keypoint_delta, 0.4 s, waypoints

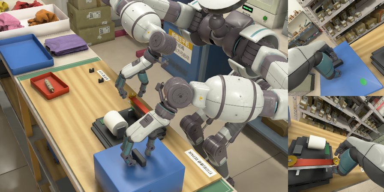R -20 833 1207, 0 100 0, -100 0 -6, 45, tips 20 26 153, 30 94 154, 6 90 154. L 12 815 832, 0 100 0, 86 0 51, 42, tips 21 -27 153, 30 -89 154, 6 -89 154. Base. Camera 1815, 2 57 82, 100 -3 0

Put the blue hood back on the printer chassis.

R500496501495500498504500500t500499500i500496500m500500500 L500500500489499494511500507t500493500i500507500m500507500
